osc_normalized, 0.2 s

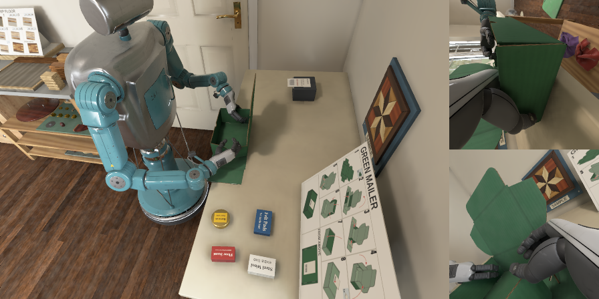R 454 -75 816, -6 99 -14, 98 8 19, 21, tips 18 31 124, 21 66 125, 4 67 125. L 480 142 771, 71 8 -70, -11 99 0, 18, tips 16 -33 123, 22 -67 125, 4 -64 124. Base. Camera 665 -751 1561, -22 63 -74, 97 23 -10

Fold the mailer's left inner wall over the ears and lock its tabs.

[0.000, 0.000, 0.000, 0.000, 0.000, 0.000, 0.49, 0.000, 0.000, 0.000, 0.000, 0.000, 0.000, 0.000, 0.000, 0.000, 0.000, 0.000, 0.000, 0.000, 0.000, 0.000, 0.99, 0.000, -0.007, -0.004, -0.002, 0.010, -0.001, 0.000, 0.000, 0.000, 0.000, 0.000, 0.000]
